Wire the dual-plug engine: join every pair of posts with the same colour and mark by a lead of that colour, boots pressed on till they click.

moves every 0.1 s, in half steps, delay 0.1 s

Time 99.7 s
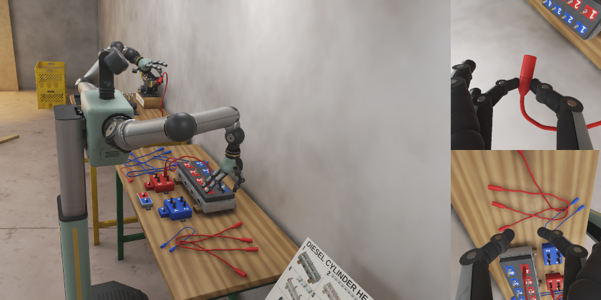C523 R519688591500600500405500468033t500474645i523602629m500525646r477602629e471607538 L420622774580544458481583552010t500513643i523422645m500485645r477422645e316641773

L534580450548510512500e490474490
L533574459557508499500e484488487
L534570462559510491500e485498490
L536570467556516484500e480500487
L538574471552520480500e478502482
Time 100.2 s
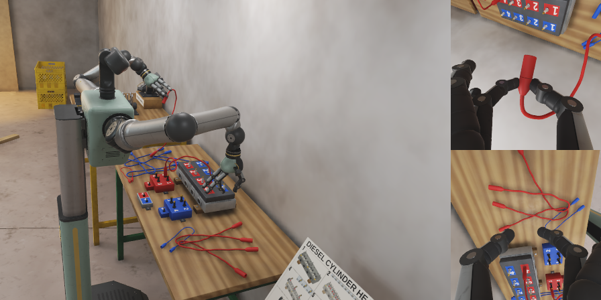C523 R520688591500600500405500468033t500474645i523602629m500525646r477602629e471607538 L430644761574564477484549586010t500513643i523422645m500485645r477423645e313636771

L540576472544526476500e474506484
L543580471540532472500e479506484
L546586470535534469500e491506491
L550598466530534469500
L550604466520532467500
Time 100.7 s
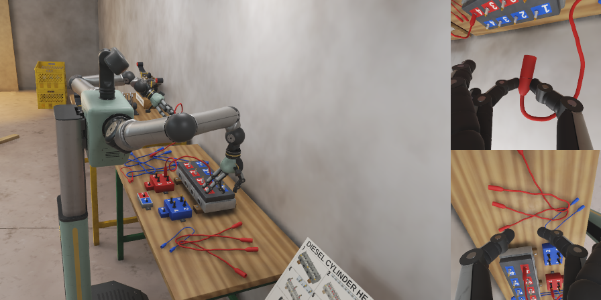C523 R520688591500600500405500468033t500474645i523602629m500525646r477602629e471607538 L443667753582553478518513598010t500513643i523422645m500485645r477423645e308637767

L546606468508530468500
L543608471505518478500
L540608472
L540606467502498496500
L541604465
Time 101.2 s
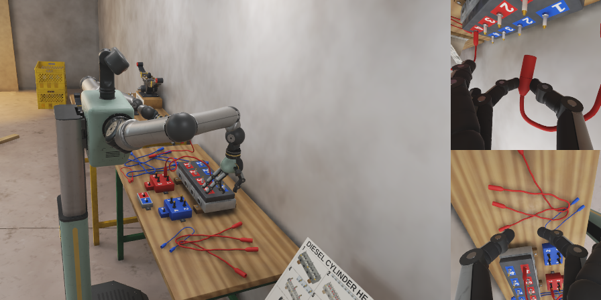C523 R520688591500600500405500468033t500474645i523602629m500525646r477602629e471607538 L456695744586539467536501593010t500513643i523422645m500485645r477423645e321639776

L529584475
L516558483
L516528488
L525508486
L529500488
